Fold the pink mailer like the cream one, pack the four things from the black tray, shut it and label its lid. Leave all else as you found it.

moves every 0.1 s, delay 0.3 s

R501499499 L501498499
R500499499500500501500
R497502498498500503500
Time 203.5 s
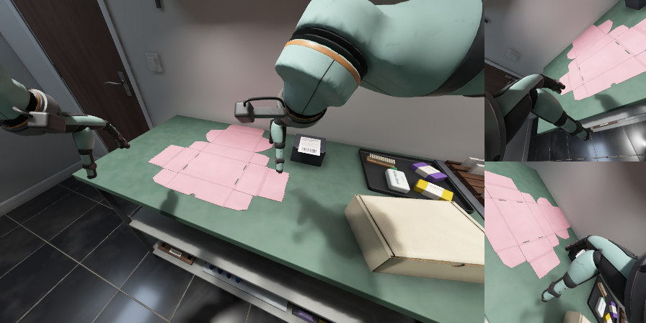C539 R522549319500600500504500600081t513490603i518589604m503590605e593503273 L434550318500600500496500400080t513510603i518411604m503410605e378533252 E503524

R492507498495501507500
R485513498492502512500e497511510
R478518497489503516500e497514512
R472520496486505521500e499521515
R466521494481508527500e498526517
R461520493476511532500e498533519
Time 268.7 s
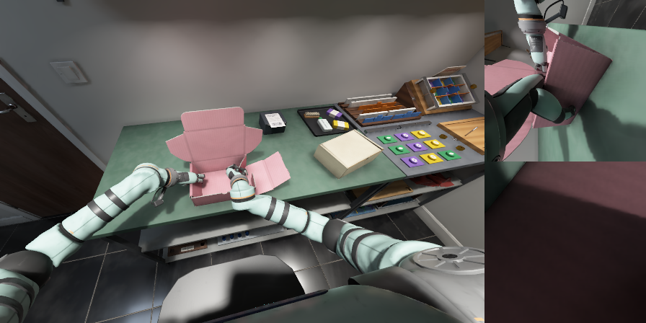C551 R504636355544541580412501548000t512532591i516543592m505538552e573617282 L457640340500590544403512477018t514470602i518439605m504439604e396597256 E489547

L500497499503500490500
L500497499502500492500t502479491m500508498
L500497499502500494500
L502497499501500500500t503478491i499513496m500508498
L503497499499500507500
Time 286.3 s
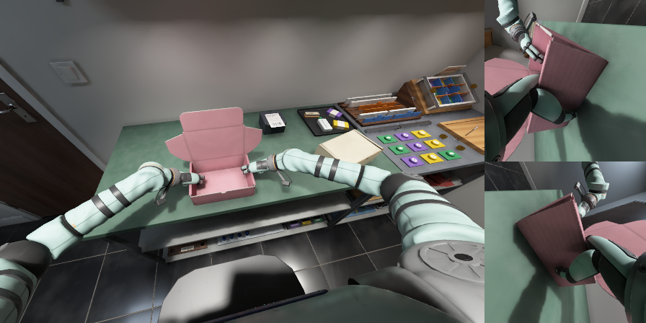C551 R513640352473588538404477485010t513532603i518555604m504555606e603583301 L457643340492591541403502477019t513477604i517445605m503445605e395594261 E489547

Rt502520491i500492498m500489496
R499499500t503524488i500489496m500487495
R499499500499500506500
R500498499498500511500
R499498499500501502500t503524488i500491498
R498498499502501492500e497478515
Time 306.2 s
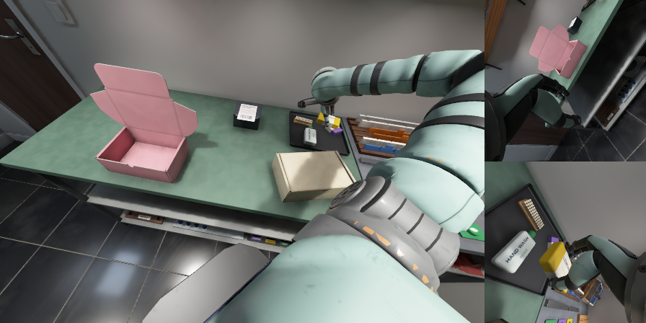C553 R593595381543588481541500591048t512510604i517569605m503570605e605521313 L386585237486596522469517407043t512489604i518433605m503433605e410517146 E464547

R447498497500482500500
R447499494500482501500e492529515
R448499490500482501500e489526515
R449499487500482500500e487525515
R450499484500482500500
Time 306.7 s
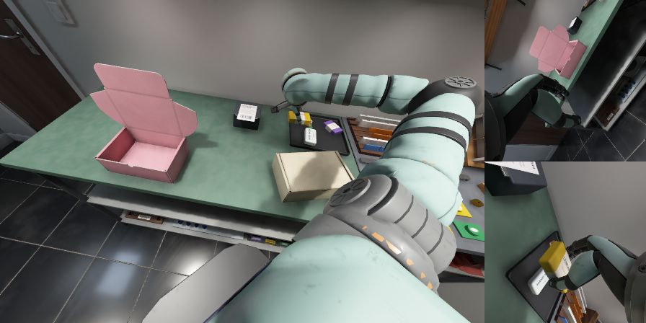C553 R561595381547588498504500600048t512510604i517569605m503570605e603541322 L386585237485596522469517407043t512489604i518433605m503433605e410517145 E464547

R451498480500483501500t502514499
R453497477500483501500
R454499474500483500500
R455499471500484500500
R457499470499485501500
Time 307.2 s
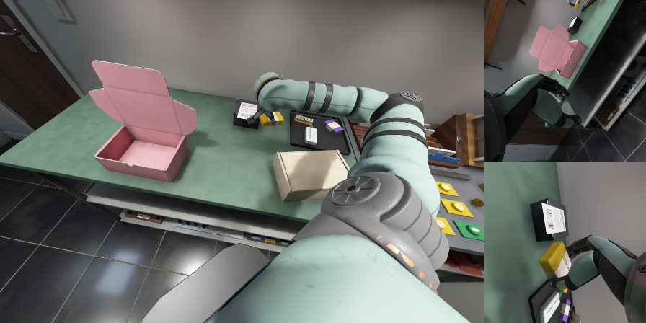C553 R536593373546588513473500596048t512509604i517569605m503570605e596550328 L386584236485596522469517406043t512489604i518433605m503433605e411516145 E464547

R458499469499485501500
R458498467500484500500
R459498467500484500500
R459499468499485501500t500515498i500491499e461516506
R457499470499485501500
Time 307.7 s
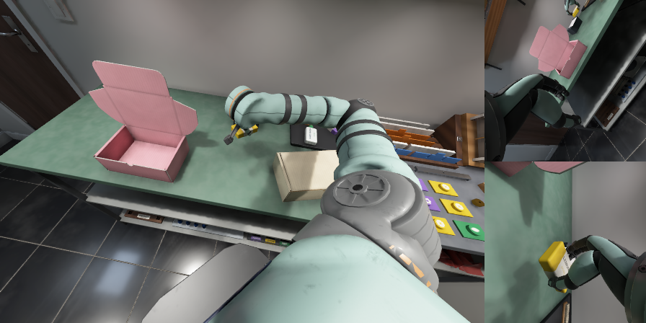C553 R510593357540588526445500584048t513509605i517569605m503570605e582560336 L386584236485596522469517407043t512489604i518433605m503433605e411516145 E464547

R455499474500486501500
R453500480500487500500
R451500487500487500500
R449501495499488501500
R449501501499490501500
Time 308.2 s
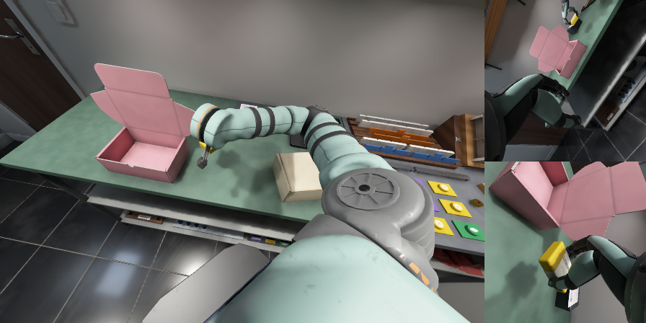C553 R482595341530588537422500563047t513510605i518569605m503570605e554570341 L386585237485596522469517407043t512489604i518433605m503433605e411517146 E464547

R450501505500490501500
R450501507500491501500
R450501508500491501500
R450501508500491501500
R450501508500491502500
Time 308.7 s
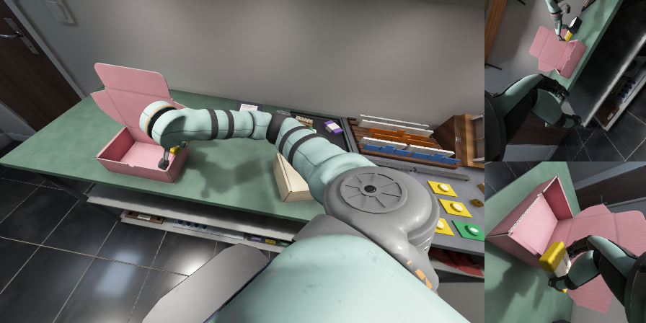C553 R456596341523588541412501548047t513510605i518569605m503570605e536573338 L386585237486596522469517407043t512489604i518433605m503433605e411517145 E464547

R451501509500491502500
R451501509500491501500
R454501508501491501500
R473500505501494502500
R493499503t499514498
